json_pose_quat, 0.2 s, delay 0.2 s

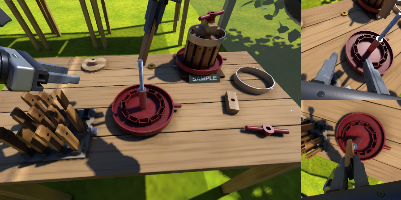R 519 -30 301, -15 28 -95, 44 -84 -32, 11. L 423 192 229, 55 -55 -63, -70 -72 1, 48. Base. Head -3 49. Camera 118 -5 467, 65 -4 -76, -6 -100 0
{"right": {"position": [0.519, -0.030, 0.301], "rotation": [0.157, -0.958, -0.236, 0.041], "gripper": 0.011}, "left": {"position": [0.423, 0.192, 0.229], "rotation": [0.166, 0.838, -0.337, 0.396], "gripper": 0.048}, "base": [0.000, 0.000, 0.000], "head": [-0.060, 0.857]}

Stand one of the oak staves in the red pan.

{"right": {"position": [0.501, -0.058, 0.286], "rotation": [0.022, -0.966, -0.258, 0.007], "gripper": 0.000}, "left": {"position": [0.417, 0.198, 0.215], "rotation": [0.105, 0.908, -0.263, 0.308]}, "head": [-0.062, 0.856]}
